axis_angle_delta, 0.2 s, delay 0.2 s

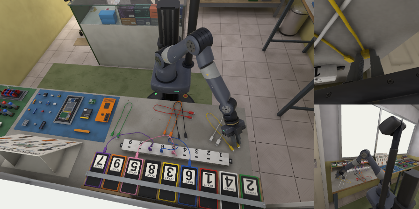R 536 434 15, 53 36 -77, -56 83 0, 16. Base. Camera 891 130 908, -52 -14 -84, -14 99 -8

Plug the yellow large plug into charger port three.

position: 0.1 0.0 0.3; rotation: 0.78 -0.63 0.00 0.1; gripper: 0.0
